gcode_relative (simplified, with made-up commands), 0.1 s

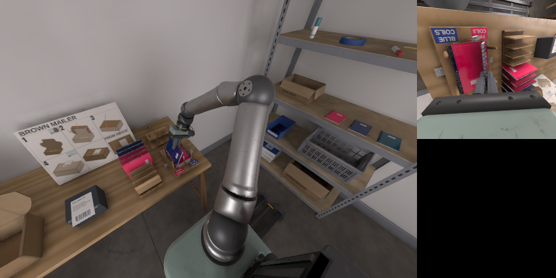R 502 -52 910, -1 50 -86, -1 86 50, 4. Base. Camera -4 101 1490, 55 -42 -72, -60 -80 0

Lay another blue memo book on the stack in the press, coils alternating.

G91 G1 X0.2 Y-0.7 Z-1.0 A0.1 B-0.1 C0.0 S43.8
